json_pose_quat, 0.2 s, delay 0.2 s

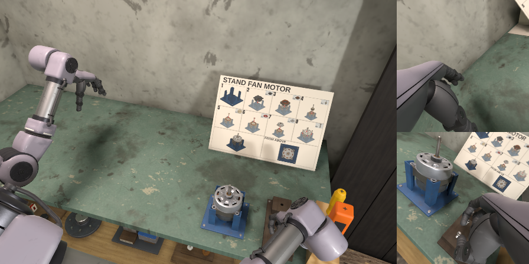R 481 -554 46, -9 19 -98, 91 42 0, 9, tips 16 30 108, 22 63 110, 5 43 75, -11 40 66, -27 38 60. L 597 177 235, 0 0 -100, -100 0 0, 96, tips 15 12 123, 26 -105 124, 5 -106 125, -16 -106 122, -40 -102 103. Base. Camera -10 -533 810, 69 32 -64, 44 -90 2
{"right": {"position": [0.481, -0.554, 0.046], "rotation": [0.090, -0.535, -0.838, -0.056], "gripper": 0.009, "thumb": [0.016, 0.030, 0.108], "index": [0.022, 0.063, 0.110], "middle": [0.005, 0.043, 0.075], "ring": [-0.011, 0.040, 0.066], "little": [-0.027, 0.038, 0.060]}, "left": {"position": [0.597, 0.177, 0.235], "rotation": [0.000, 0.707, -0.707, 0.000], "gripper": 0.096, "thumb": [0.015, 0.012, 0.123], "index": [0.026, -0.105, 0.124], "middle": [0.005, -0.106, 0.125], "ring": [-0.016, -0.106, 0.122], "little": [-0.040, -0.102, 0.103]}, "base": [0.000, 0.000, 0.000]}

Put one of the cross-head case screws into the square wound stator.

{"right": {"position": [0.484, -0.554, 0.031], "rotation": [0.086, -0.535, -0.838, -0.058], "gripper": 0.001, "thumb": [0.016, 0.035, 0.108], "index": [0.022, 0.058, 0.110], "middle": [0.005, 0.044, 0.075], "little": [-0.027, 0.037, 0.059]}, "left": {"position": [0.597, 0.177, 0.236]}}
